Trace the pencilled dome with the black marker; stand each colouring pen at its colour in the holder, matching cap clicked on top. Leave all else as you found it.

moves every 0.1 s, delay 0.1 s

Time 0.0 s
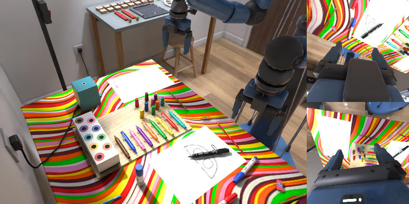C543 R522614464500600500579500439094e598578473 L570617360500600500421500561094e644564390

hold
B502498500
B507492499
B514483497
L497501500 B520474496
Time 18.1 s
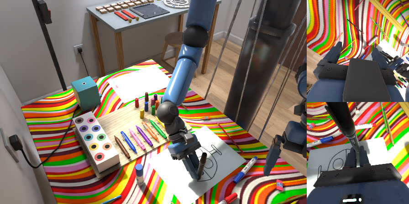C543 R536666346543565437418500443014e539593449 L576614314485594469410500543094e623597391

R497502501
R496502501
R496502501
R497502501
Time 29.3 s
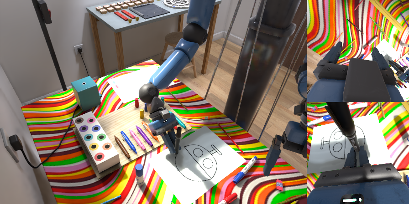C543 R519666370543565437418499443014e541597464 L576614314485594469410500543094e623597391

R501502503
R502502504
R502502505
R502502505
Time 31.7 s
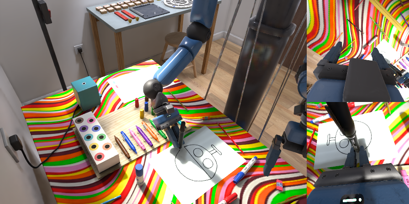C543 R523666377543565437418499443014e546598471 L576614313485594469410500543094e623597391

R503502503
R503502503
R503502504
R503502504
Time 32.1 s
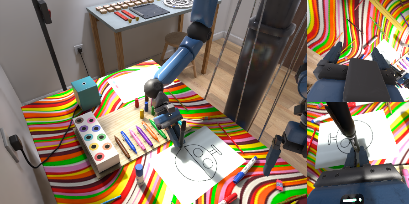C543 R524666378543565437418499443014e547598471 L576614314485594469410500543094e623597391

R503502503
R503502503
R504502504
R504502504
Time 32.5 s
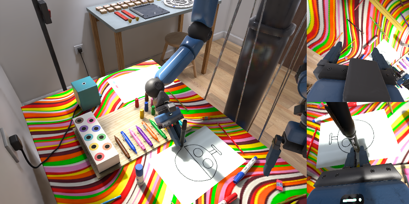C543 R525666379543565437418499443014e547598473 L576614313485594469410500543094e623597391

R503502503
R503502503
R504502503
R504502504
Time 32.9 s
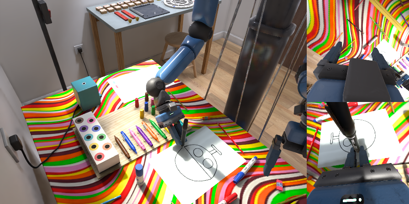C543 R526666380543565437418499443014e548598474 L576614313485594469410500543094e623597391

R503502504
R503502503
R503502503
R503502503
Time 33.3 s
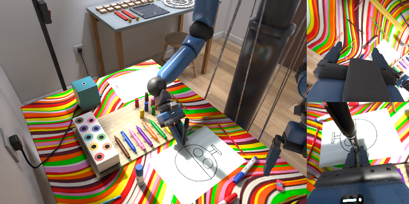C543 R527666381543565437418499443014e549598475 L576614314485594469410500543094e623597391

R504502503
hold
R503503502
hold
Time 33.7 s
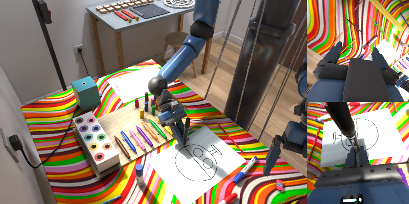C543 R528666381543565437418499443014e550598476 L576614314485594469410500543094e623597391

R501501502
R501499501
R501494501
R501489500
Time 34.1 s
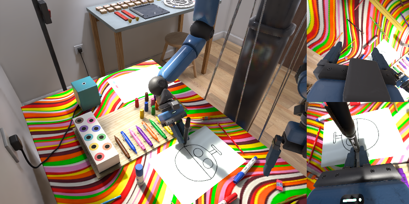C543 R528666381543565438418500443014e550598476 L576614313485594469410500543094e623597391

R500491500
hold
hold
hold
R502494498501498502500
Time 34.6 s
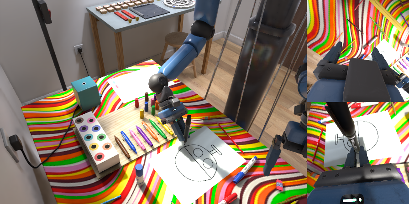C543 R528663382543565438418500443014e551598477 L576614314485594469410500543094e623597391

R504488496502496506500
R505488495504494510500
R505492495506492513500
R504497496506491515500
